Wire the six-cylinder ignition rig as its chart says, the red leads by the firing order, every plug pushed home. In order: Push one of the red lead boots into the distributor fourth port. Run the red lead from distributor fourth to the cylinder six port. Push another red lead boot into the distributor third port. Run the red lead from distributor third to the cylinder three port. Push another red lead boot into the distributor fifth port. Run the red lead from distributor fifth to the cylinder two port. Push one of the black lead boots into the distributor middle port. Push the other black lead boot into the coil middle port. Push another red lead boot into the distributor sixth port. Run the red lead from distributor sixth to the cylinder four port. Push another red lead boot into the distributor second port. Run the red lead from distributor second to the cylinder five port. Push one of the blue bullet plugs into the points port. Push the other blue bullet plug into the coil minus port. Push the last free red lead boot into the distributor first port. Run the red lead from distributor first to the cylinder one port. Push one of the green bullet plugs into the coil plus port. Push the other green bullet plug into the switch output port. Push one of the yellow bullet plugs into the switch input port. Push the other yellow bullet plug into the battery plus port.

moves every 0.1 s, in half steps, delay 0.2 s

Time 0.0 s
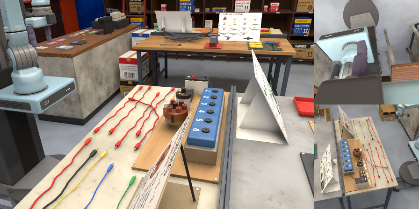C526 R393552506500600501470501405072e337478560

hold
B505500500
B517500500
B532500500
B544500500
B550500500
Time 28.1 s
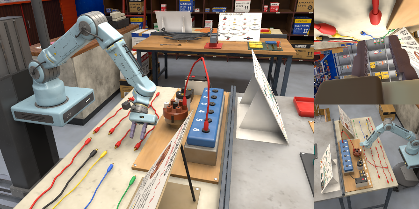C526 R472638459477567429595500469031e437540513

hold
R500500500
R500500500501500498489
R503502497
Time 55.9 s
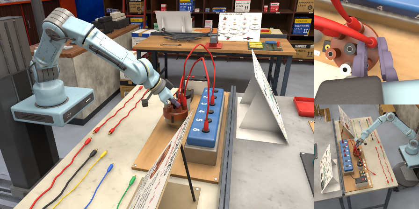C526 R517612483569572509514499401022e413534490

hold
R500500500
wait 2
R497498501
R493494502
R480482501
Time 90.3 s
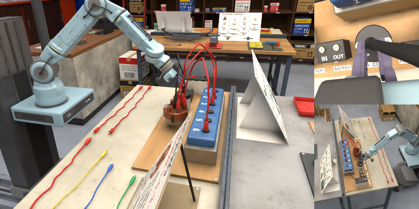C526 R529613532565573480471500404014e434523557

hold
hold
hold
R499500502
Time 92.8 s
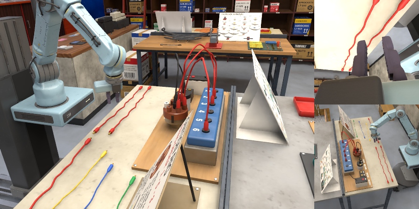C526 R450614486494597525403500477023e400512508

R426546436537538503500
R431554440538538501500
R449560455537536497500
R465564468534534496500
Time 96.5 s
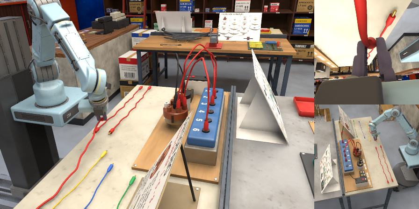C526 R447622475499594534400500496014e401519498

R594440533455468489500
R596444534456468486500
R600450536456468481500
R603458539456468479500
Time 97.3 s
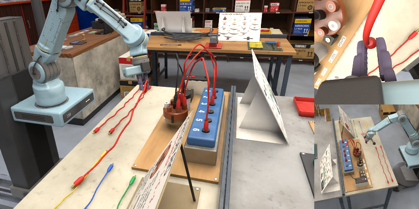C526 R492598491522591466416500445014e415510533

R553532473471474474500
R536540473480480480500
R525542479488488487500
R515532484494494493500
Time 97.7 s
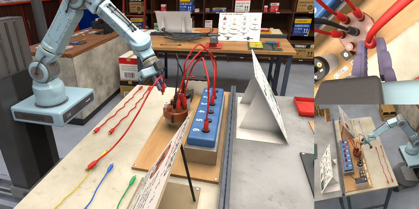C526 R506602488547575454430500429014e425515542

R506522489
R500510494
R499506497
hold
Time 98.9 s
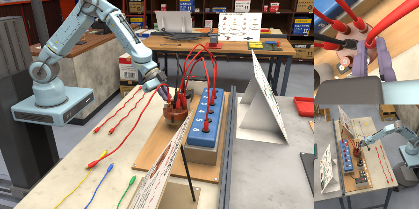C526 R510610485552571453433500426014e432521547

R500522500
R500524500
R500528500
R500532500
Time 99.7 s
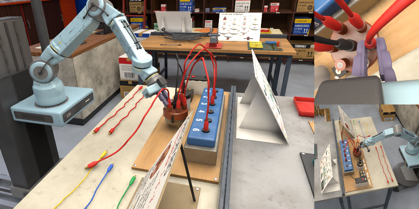C526 R510614485554569452433500426014e438527554

R500496500
R498494499
hold
hold
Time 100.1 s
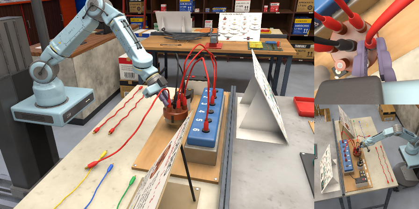C526 R510614485552571453433500426014e436525550

R500494500498500499510
R500494500498500499508
R498494499
hold
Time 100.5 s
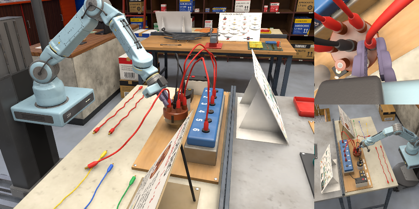C526 R510614485553571453433500426017e436525551

hold
hold
R499500504
R495496507
R488484515
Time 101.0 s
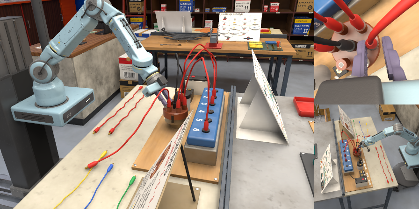C526 R510613485553571453433500426022e436525551

R480470525501500503500
R466456532504496506500
R456448532507492509500
R458462521509488510500
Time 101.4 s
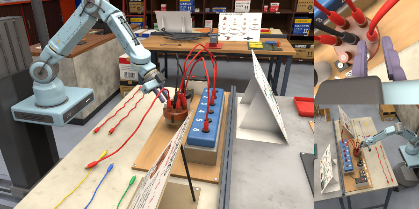C526 R506609489552572454433500426022e428517550

R466480504508488512500
R470488495508488512500
R469488492508488512500
R466490487510488514500e455490438
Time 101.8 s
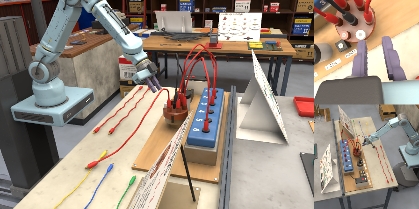C526 R498602492549578462439499420022e413508535

R462500475511486517500e460498436
R457508460511482517500e463504433
R452512452512482519500e466508436
R447514448513480522500e465512433
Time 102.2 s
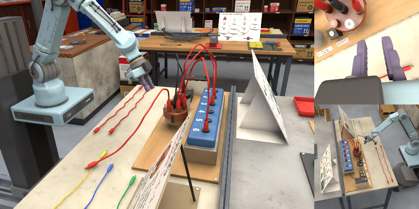C526 R490600488543586473448499415022e404507521

R439518441512476526500e465518427
R432522430513474528500
R426528425511472532500
R419534420510470536500
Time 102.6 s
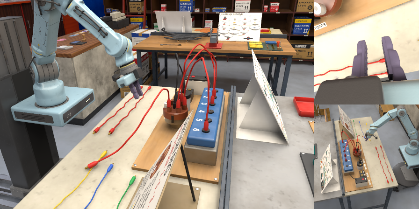C526 R477603476531594487462500407022e397511506

R417536415509470538500
R418538416507470539504
R418540416503470537500
R420542418501470537508
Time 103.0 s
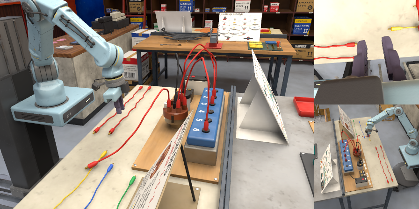C526 R460610458506600499484500401022e395520493

R425550422500470539500
R434558430498470540500
R448564446495470537500
R463566462494474534500
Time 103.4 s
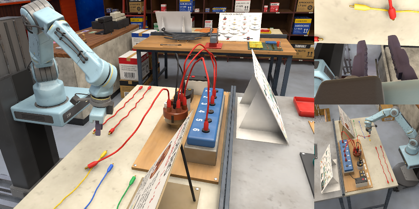C526 R443621441478598499507501400030e400530484

R482564478493480525500e538546484
R495554492494486517500e530538490
R498536499496492509500
R502522501
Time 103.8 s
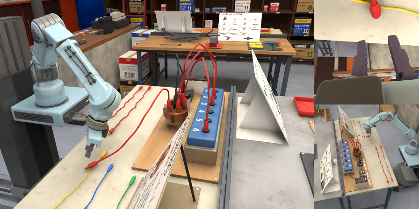C526 R436635433458590490524500403030e407540480

hold
R502502501
hold
hold
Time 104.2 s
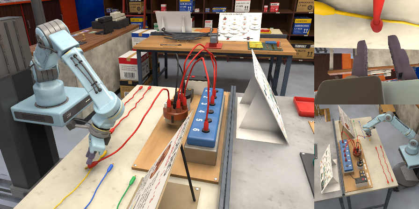C526 R436639433456589488526500403030e409542480

R506508496500502500493
R510516491
R512522492500502500500
R510522495
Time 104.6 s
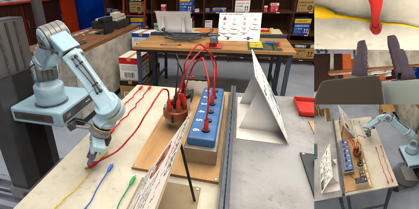C526 R437641432456589489525500403023e410544479

R507516498
R503508499
hold
R500502500
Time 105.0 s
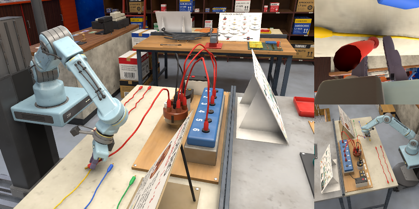C526 R438644432456589489524500403023e411547479

R500502500500500500477
R500500500
hold
hold
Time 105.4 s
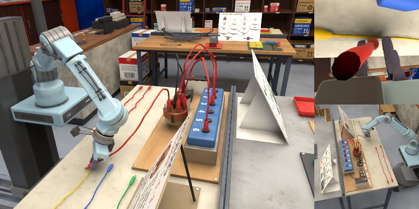C526 R438644432456589489524500403014e411548478

hold
hold
R500490500501500498500
R502474501501500496500
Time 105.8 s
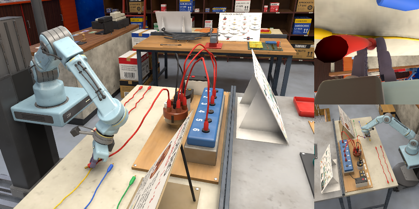C526 R438644432456589489524500403014e411548478

R512450507501500492500
R527432512503500486500
R549418523506500479500
R570418531507500475500
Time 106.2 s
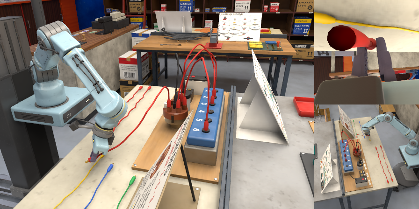C526 R441634433462592490525500403014e409541481

R585420536507500475500
R592422539507500475500e500478517
R593422542505500474500
R590424540506500472500
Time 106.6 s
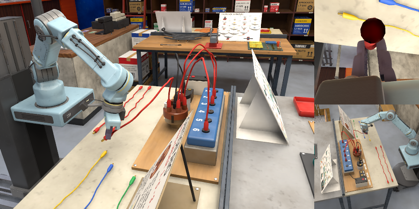C526 R457618439478597494525500403014e407535485

R593422542508500473500
R594422540508500473500
R595426542508498473500
R593430542505500474500
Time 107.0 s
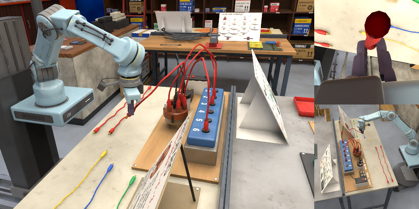C526 R480599450500600500525500403014e410531490

R601442544505500474500
R606458547507500475500
R614472549508500473500
R614488549506500472500
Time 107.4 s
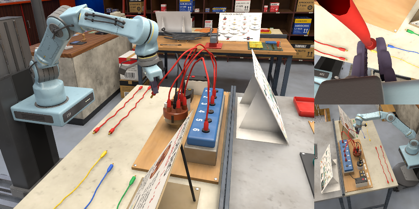C526 R501586459519598505525500403014e419535494

R607502545506500472500
R595516536506500472500
R580532526508500473500
R568546519508500473500
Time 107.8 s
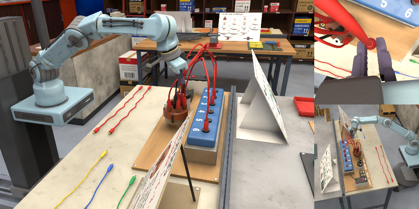C526 R525586469538592510525500403014e431545498

R561554514506500472500
R557556513506500472500
R553556512505500474500e506546479
R547556511504500478500e510550480
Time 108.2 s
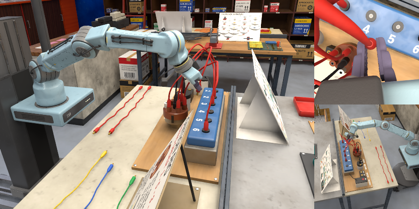C526 R537595473553583514525500403014e433551496

R537550510504500484500e512544490
R528544506502500490500
R516532502
R506518500
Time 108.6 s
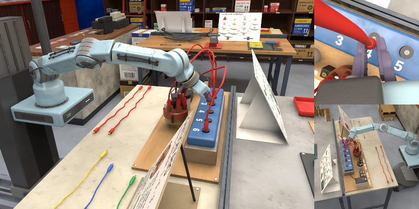C526 R547607476565574517526500403014e437563493

R502510501
hold
hold
hold
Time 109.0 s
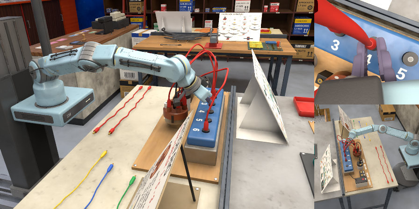C526 R548610476565574517525500403014e438565493

R500502500
R501508498
R501514498
R501518498
R500522500
R500526500
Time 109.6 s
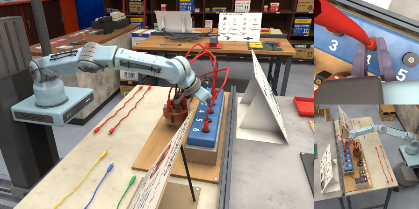C526 R548612475565574517525500403014e438567493

R500534500
R500536500
hold
R500522500
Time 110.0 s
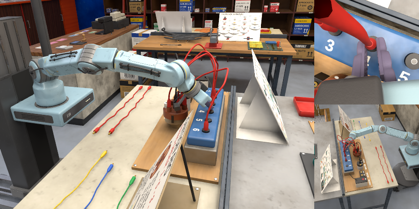C526 R548615475567573517525499403014e437568491

R500510500
R499496502
R499494502
R499492502
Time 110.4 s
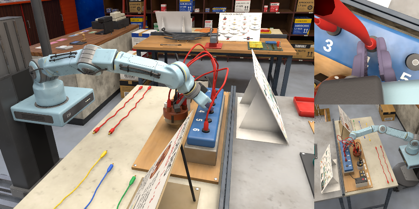C526 R548615475566573517525499403014e437568492

hold
hold
R500492500500500500510
R499492502500500500508
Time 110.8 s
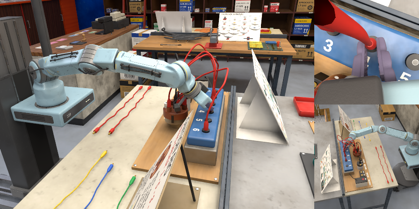C526 R548615475565574517525500403014e438568492

hold
hold
hold
hold
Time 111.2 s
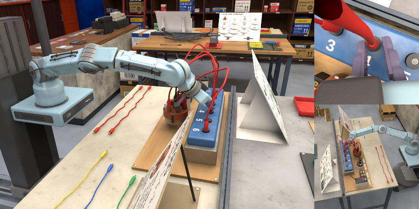C526 R548614476565574517525500403022e438567493

R497500501
R493494502
R481480499
R467466498
R449446489500502500500
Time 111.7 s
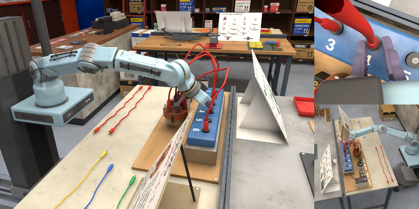C526 R547613476565574517525500403022e436564491

R435428484501504503500
R423416477498512510500
R418414480498522516500
R418424497498532523500
